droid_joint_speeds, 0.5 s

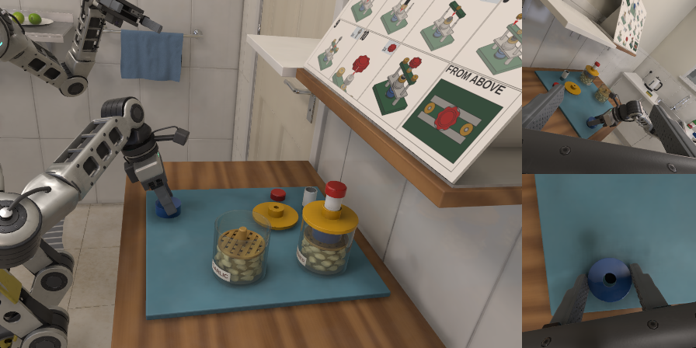R joints 36 50 -41 126 -135 96 53, 426 -223 39, 40 0 -92, 0 -100 0, 53. L joints 36 37 4 131 -87 70 19, 398 125 351, 44 -89 -11, -79 -44 43, 110. Torso joints 385. Base. Camera 327 -1006 516, 32 83 -45, 95 -31 10

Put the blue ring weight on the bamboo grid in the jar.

[0.12, 0.05, 0.12, -0.04, 0.16, 0.11, -0.01, 0.61, 0.00, 0.00, 0.00, 0.00, 0.00, 0.00, 0.00, 0.00, 0.000, 0.000, 0.000, 0.000]
